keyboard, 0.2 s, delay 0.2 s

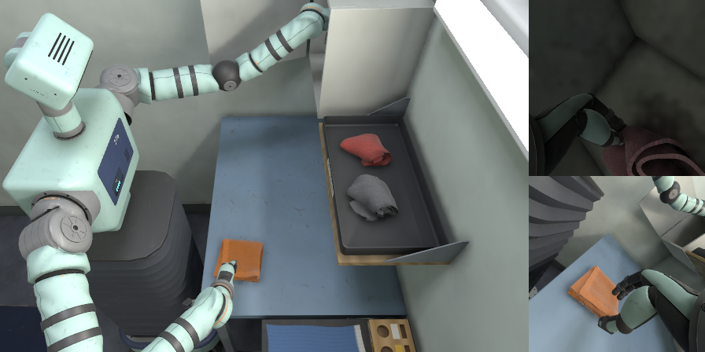R -125 970 413, 4 98 20, 19 -21 96, 40, tips 13 13 104, 17 65 105, 4 66 105. L 313 524 987, 75 63 18, -61 78 -14, 0, tips 3 -28 105, 18 -37 104, 5 -44 108. Base. Camera 1072, -2 77 63, 100 2 0

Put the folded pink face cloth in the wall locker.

R> x1 L> d1 f9 s1
